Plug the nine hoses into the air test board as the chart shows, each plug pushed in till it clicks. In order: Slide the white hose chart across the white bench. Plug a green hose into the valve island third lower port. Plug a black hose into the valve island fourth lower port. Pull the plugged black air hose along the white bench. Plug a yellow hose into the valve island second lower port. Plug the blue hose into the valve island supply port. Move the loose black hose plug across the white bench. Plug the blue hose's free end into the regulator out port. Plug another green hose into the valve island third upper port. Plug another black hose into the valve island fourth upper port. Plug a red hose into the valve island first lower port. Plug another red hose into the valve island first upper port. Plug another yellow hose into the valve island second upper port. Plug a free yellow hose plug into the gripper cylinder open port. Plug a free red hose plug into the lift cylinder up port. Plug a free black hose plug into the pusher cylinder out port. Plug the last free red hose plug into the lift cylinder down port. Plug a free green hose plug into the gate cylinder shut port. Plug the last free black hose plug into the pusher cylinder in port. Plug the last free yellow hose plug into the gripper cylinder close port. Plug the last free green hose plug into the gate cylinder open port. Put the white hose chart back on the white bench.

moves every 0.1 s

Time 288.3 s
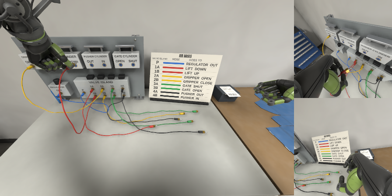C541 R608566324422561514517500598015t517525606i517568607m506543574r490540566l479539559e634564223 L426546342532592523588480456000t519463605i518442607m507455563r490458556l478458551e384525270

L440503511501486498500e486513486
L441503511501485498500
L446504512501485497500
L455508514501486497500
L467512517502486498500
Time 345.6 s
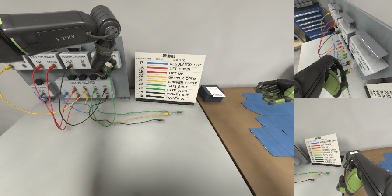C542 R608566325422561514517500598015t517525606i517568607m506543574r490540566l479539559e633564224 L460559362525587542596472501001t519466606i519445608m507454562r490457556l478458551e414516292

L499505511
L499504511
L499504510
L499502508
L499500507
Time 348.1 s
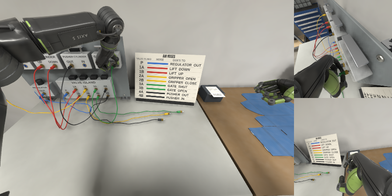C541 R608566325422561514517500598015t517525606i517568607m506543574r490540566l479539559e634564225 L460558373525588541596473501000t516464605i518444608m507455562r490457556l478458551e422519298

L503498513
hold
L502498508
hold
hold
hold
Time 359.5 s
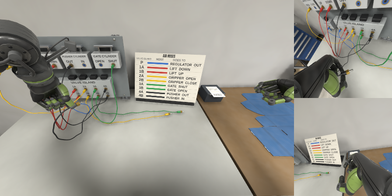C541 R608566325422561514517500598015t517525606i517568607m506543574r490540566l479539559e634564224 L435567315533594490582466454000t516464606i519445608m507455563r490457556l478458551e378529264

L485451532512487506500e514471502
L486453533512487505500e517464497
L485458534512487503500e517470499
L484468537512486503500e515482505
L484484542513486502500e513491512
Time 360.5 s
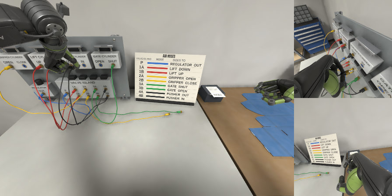C542 R608566325422561514517500598015t517525606i517568607m506543574r490540566l479539559e633564224 L422553357516588545599486492000t514464606i519445608m507455563r490457556l478458551e391517274

L499519519507489499500t503479487r500499500
L500514513503492499500t503484491i504519486m500499499r500499499
L499507506t503488494i503515489m500499498l500499499
L499502501500499500500t502491496i502513492m500500499
hold
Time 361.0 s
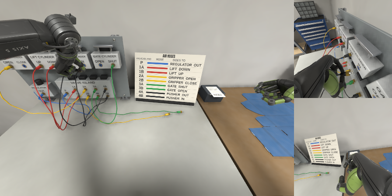C542 R608566324422561514517500598015t517525606i517568607m506543574r490540566l479539559e633564224 L422558363512586550599486501000t513465606i520445608m507454561r490457555l478457550e395518279

Lm500500501
hold
hold
Lt503491496i500510493r500500501l501501501
Lt503493497i500509494
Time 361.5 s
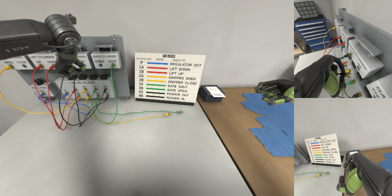C542 R608566325422561514517500598015t517525606i517568607m506543574r490540566l479539559e633564224 L422558363512586550599486501000t512465606i524447608m507454562r490457555l478458550e395518279

Lt504493497i498506496
Lt505494497i497504497
Lt504495497i501507495
hold
Lt502495498i501507496
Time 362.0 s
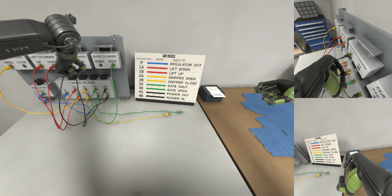C542 R608566325422561514517500598015t517525606i517568607m506543574r490540566l479539559e633564224 L422558363512586550599486501001t514465606i519445608m507454562r490457556l478458551e395518279

hold
hold
hold
hold
L497501502
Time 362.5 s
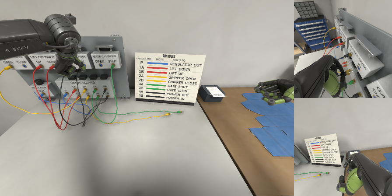C542 R608566325422561514517500598015t517525606i517568607m506543574r490540566l479539559e633564224 L422558363512586550599486501002t515466607i519445608m507454562r490457556l478458551e395518279

L496503505
L496505507
L496506508
L497503508
L498500507
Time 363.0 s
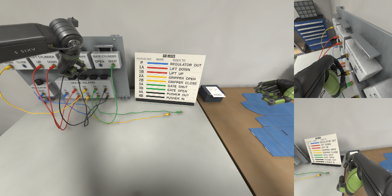C542 R608566325422561514517500598015t517525606i517568607m506543574r490540566l479539559e633564224 L421561367512586550599486501002t515466607i519445608m507454562r490457556l478458551e396520281

L499499506
L499499505
L499498504
L499497502
L500494502t502494497m500501501
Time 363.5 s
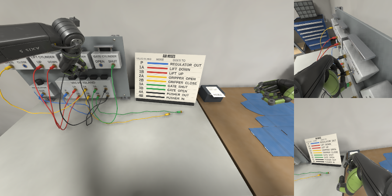C541 R608566325422561514517500598015t517525606i517568607m506543574r490540566l479539559e634564224 L421560370512586550599486501002t514466607i519445608m507454562r490457556l478458551e398520283

L501492502t502493497i502509495
L502493503t502492496i502510494
L501495503t502491496
Li502511493
L500498502t503490495i503512492
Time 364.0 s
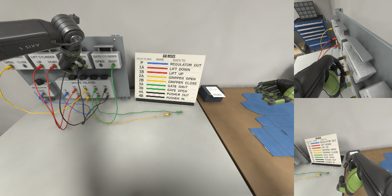C541 R608566325422561514517500598015t517525606i517568607m506543574r490540566l479539559e634564224 L421558370511586550599486502001t514465606i521444609m507455563r490457556l478458551e399519284

hold
Li501511493
Lt503490496i503512492
hold
hold
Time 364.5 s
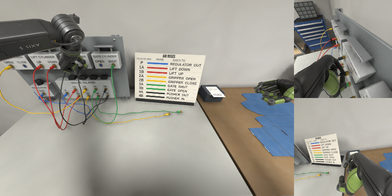C541 R608566325422561514517500598015t517525606i517568607m506543574r490540566l479539559e634564224 L421558370511586550599486501000t514465606i518444608m507455563r490457556l478458551e399519284

L501499504
L503499507t503484492i504517488
L504499510t505478487i505522482
L504499510i505523481e508497504
L504498512
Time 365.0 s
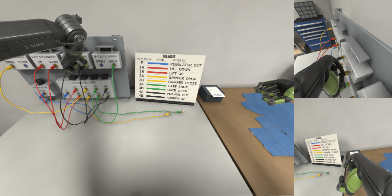C541 R608566325422561514517500598015t517525606i517568607m506543574r490540566l479539559e634564225 L422558373511586550599486502000t512464605i519444609m507455563r490457556l478458551e401519286

L505498513t508478486i505522483
L505499513
hold
hold
L505500511
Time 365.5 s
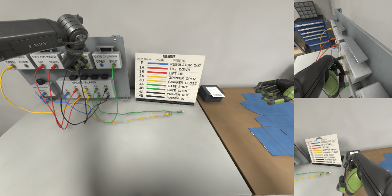C541 R608566325422561514517500598015t517525606i517568607m506543574r490540566l479539559e634564226 L422558374511586550599486502000t511463605i518443609m507455563r490457556l478458551e402519288

L506501512
L507501513
L507502511
hold
hold
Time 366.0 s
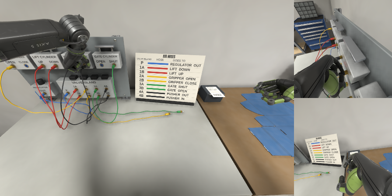C541 R608566325422561514517500598015t517525606i517568607m506543574r490540566l479539559e634564226 L423558375511586550599486503000t512463604i518443609m507455563r490457556l478458551e404519288

hold
hold
L505501506
L503500503
L501500499
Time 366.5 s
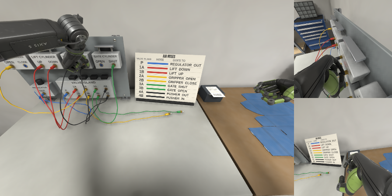C541 R608566325422561514517500599015t517525606i517568607m506543574r490540566l479539559e634564225 L423558374511586550599486502000t513463604i518443609m507455563r490457556l478458551e402519287

L500500496
L500499497
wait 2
Lt503489494i503513492
L500499498t499500500i500501500
Lt500502500i500498500
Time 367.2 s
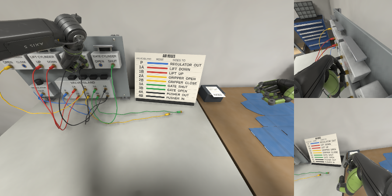C542 R608566324422561514517500598015t517525606i517568607m506543574r490540566l479539559e634564224 L422558372512586550599486501000t514464605i518443609m507455563r490457556l478458551e401518284

Lt500504501i500496500
Lt500511500i499489499m500501503r500501502l500501501
Lt502512501i499489499m500500506r500500504l501503503
Lt502506501i499493499m500500506r500501505l501502505
Li500499500m500500506r500503505l500501503
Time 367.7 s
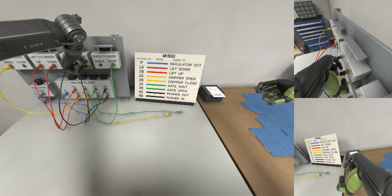C542 R608566325422561514517500598015t517525606i517568607m506543574r490540566l479539559e633564224 L422558372512586550599486501018t516476606i517431608m507456568r490458560l479461554e400518284

L498497498t501498501i500501500m499501505r500503504l500500502
L498494497t501499500i500501500m499501504r500502503l500500502
L498489492500502500500r500500502
L497483484500504500500r500500502
L501478476500507501500m500500501l501500502
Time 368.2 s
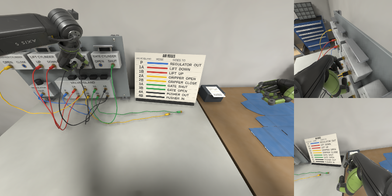C542 R608566324422561514517500599015t517525606i517568607m506543574r490540566l479539559e633564223 L422554369513586549599486498015t517474606i517431608m506457573r490460565l478461557e398517281

L508477470499510501500r500499502
L520480471499513501500
L534486479499514501500l500500501
L547491487499515502500e513488502
L555495493498515502500e521486509
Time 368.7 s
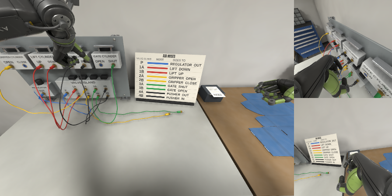C541 R608566325422561514517500598015t517525606i517568607m506543574r490540566l479539559e634564224 L437545357522587544596489475015t517474606i517431608m506457574r490459567l479461559e397512276

L559496496499515502500e526488514
L559497497499515502500e528490515
L557500496499515501500e528492515
L555504496499515501500e527495515
L551514496500515501500e524499515
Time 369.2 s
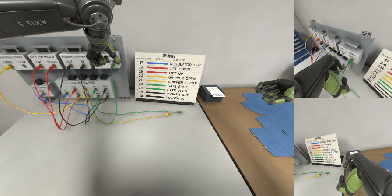C541 R608566325422561514517500598015t517525606i517568607m506543574r490540566l479539559e633564224 L469545354529589535586491449015t517474606i517431608m506457574r490459567l479461559e412507284

L546525497500515501500
L542534498500515502500
L539541498500515502500
L538545498500515501500
L538545497500515501500
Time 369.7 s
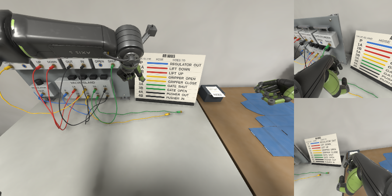C542 R607566325422561514517500598015t517525606i517568607m506543574r490540566l479539559e633564224 L493565352535590525568494427015t517474606i517431608m506457574r490459567l479461559e422513293

L538544497501515501500
L538545497501515501500
L538545498501515502500e527520517
L538545498501515502500e529521515
L536544498501515501500e528524514
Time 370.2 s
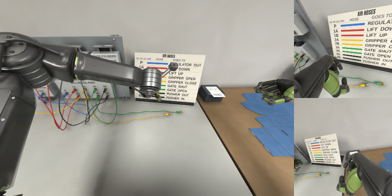C542 R607566324422561514517500598015t517525606i517568607m506543574r490540566l479539559e633564224 L515591351537592515545497411015t517474606i517431608m506457574r490459567l479461559e437524303

L533543498501515501500
L527540499502515501500
L519538499502514501500
L510534500502513501500
L503527501501511501500
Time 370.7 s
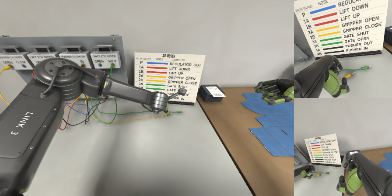C542 R607566324422561514517500598015t517525606i517568607m506543574r490540566l479539559e633564224 L529613350538592506519499402015t517474606i517431608m506457574r490459567l479461559e445538308

L499517500501508501500
L498507500
hold
hold
hold
L500500500500499500500
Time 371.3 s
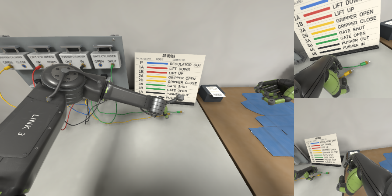C542 R607566324422561514517500598015t517525606i517568607m506543574r490540566l479539559e633564224 L529618350537593504512500401015t517474606i517431608m506457574r490459567l479461559e445541309

L501502502500497500500
L501504502500496500500
L501504501500497500500
L501503502500497500500
L501503502500496500500
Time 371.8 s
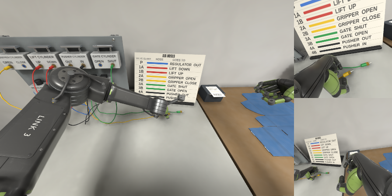C542 R607566324422561514517500598015t517525606i517568607m506543574r490540566l479539559e633564224 L530620351537593506517500401015t517474606i517431608m506457574r490459567l479461559e448543309

L501503501500496500500
L501503501500497500500
L500504501
L499504500
L499504499
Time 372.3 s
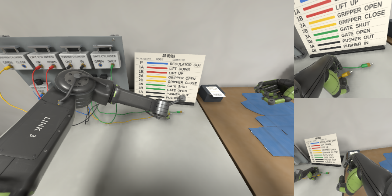C542 R607566324422561514517500598015t517525606i517568607m506543574r490540566l479539559e633564224 L531623352536593508521500402015t517474606i517431608m506457574r490459567l479461559e450545310

L499504499
L499504499
L499504499e500508501
L499504499e497511501
L499503500e497511501
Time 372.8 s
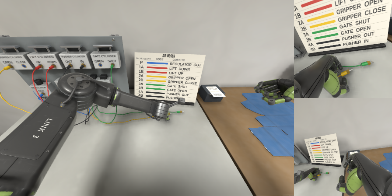C542 R607566324422561514517500599015t517525606i517568607m506543574r490540566l479539559e633564224 L531625352536593508521500402015t517474606i517431608m506457574r490459567l479461559e450548310

L499503500
L499504499
L499505498
L499499499
hold
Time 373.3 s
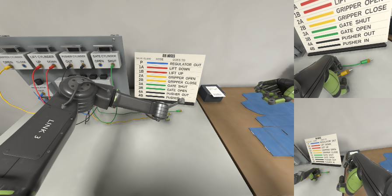C541 R607566325422561514517500598015t517525606i517568607m506543574r490540566l479539559e633564224 L531626353536593508521500402015t517474606i517431608m506457574r490459567l479461559e449550310

Li500501500
hold
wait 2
L499499498t500495500i500505500
R499498499
Li500505500
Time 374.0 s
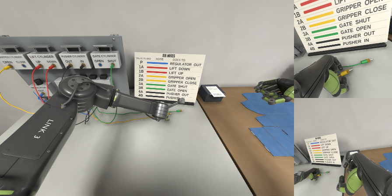C542 R607566324422561514517500598015t517525606i517568607m506543574r490540566l479539559e633564224 L531626352536593508521500402010t517471606i517435608m506457574r490459567l479461559e449550310

Li501505500
Li501505500
Lt501498500i501505500
Lt500497500i500505500
Lt500497500i500505500
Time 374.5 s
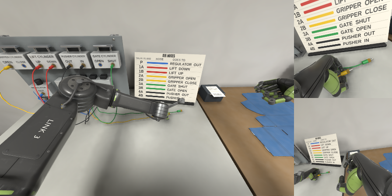C542 R607566324422561514517500598015t517525606i517568607m506543574r490540566l479539559e633564224 L531626352536593508521500402004t518468606i518441608m506457574r490459567l479461559e449550310

Lt500497500i500505500
Lt500500499i500502499
Lt501490494i502511493m500499498r500500498l500500499
Lt502481489i504519487m500500497r500500497l501500497
Lt503477486i505521484m500500497
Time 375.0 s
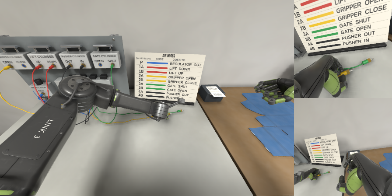C542 R607566325422561514517500598015t517525606i517568607m506543574r490540566l479539559e633564224 L531626352536593508521500402000t517465605i519444607m506457572r490459565l479461558e449550310

Li505521485m500500497r500500497l501499497
Lm500500497r500500497
L499497499m500500497r500500497l500500498
L498492498500499499500t503478486i505522484m500500497r500500497l500500498
L495482497500498499500
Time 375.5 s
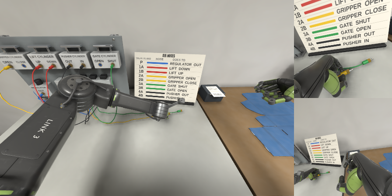C542 R607566324422561514517500598015t517525606i517568607m506543574r490540566l479539559e633564224 L530625352537593508522500402000t518464606i519444608m506457568r490460561l479460554e449549310

L491472495499497500500m500500497r500499497l500499498
L485465490493495500500
L479462483488493499500t503478485m500500497r500499497l500499498
L473466473487492499500
L467473464488492500500
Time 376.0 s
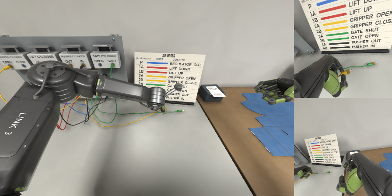C542 R607566324422561514517500599015t517525606i517568607m506543574r490540566l479539559e633564224 L521608344537593499532486406000t517464606i519444608m506457564r490459557l478459551e438537308

L464479458488492501500m500498499r499499499l500499499
L462483455488492501500
L462484454488492502500
L461484453488492502500e470483484
L461484454488492502500
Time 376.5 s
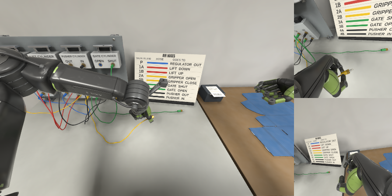C542 R607565325422561514517500599015t517525606i517568607m506543574r490540566l479539559e633564224 L501598321537592486547468418000t518464606i519444608m506455563r490458556l478458551e421528301

L459485457488492503500
L456486464490492504500
L451488473492492504500
L445490483495493504500e457500470
L441492491498493504500e454504464
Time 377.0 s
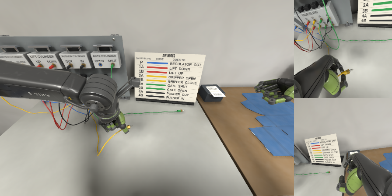C542 R607565325422561514517500599015t517525606i517568607m506543574r490540566l479539559e633564224 L476591304534591477560460431000t518464606i519444608m506455563r490458556l478458551e399525288

L439493495499492504500e454509460
L438493496500492504500e457515457
L437493497500492504500e460519454
L437493498500492505500e465521453
L438493498500492505500
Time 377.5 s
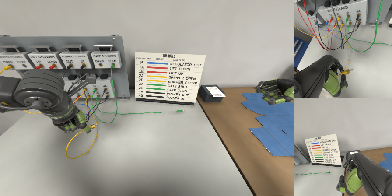C541 R608566325422561514517500599015t517525606i517568607m506543574r490540566l479539559e634564224 L443588303531593482573465441000t518464606i519444608m506455563r490458556l478458551e377534264

L438493498501492505500
L437493498501492505500
L437493498500492504500
L439490501500492504500
L443486504502492505500
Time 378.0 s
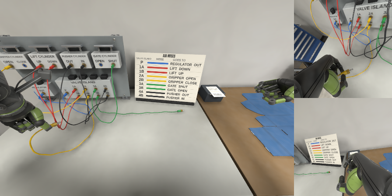C541 R608565325422561514517500599015t517525606i517568607m506543574r490540566l479539559e634564224 L410583303527595487583470452000t518464606i519444608m506455563r490458556l478458551e367549243

L449479510506492505500
L455471517510492505500
L459464523512492505500
L462459526513491504500
L464458527513491504500
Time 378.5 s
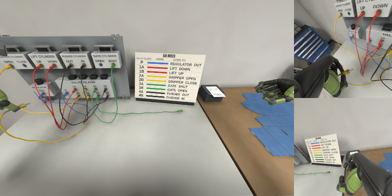C541 R608565325422561514517500598015t517525606i517568607m506543574r490540566l479539559e634564224 L386567313521597508591484461000t518464606i519444608m506455563r490458556l478458551e367551239

L465458528512491504500
L465458528512491503500e503483509
L464462529513491502500
L463470530513491502500
L462482533513491502500
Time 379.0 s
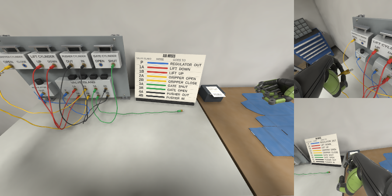C541 R608565325422561514517500598015t517525606i517568607m506543574r490540566l479539559e634564224 L367547330514593533596494474000t518464606i519444608m506455563r490458556l478458551e368543245

L460495537513491502500
L462507538512490502500
L468514537508490501500
L476517535504491501500
L487519531502491501500
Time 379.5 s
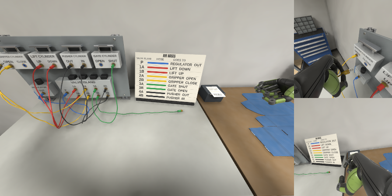C541 R608565325422562514517500598015t517525606i517568607m506543574r490540566l479539559e634564224 L350550350506587549599499490000t518464606i519444608m506455563r490458556l478458551e371540254

L494519526501491501500
L498518521501492501500
L500514516501494500500e507494514
L500506508e504496507
hold
